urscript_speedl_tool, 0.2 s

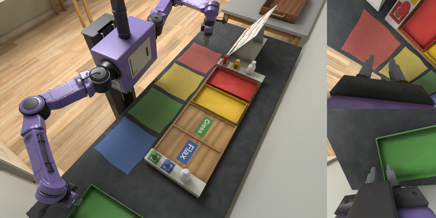R -401 900 145, 0 100 0, 87 0 -48, 29. L 257 808 1077, 0 100 0, -12 0 -99, 44. Base. Camera 1800, -2 83 56, 100 3 0

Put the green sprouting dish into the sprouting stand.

speedl(in_tool([0.001, 0.002, 0.065, 0.00, 0.00, 0.00]), a=5) # right
rq_move(183) # right
speedl(in_tool([0.000, 0.000, 0.000, 0.00, 0.00, 0.00]), a=5) # left
rq_move(136) # left
set_base([0.000, 0.000, 0.00])
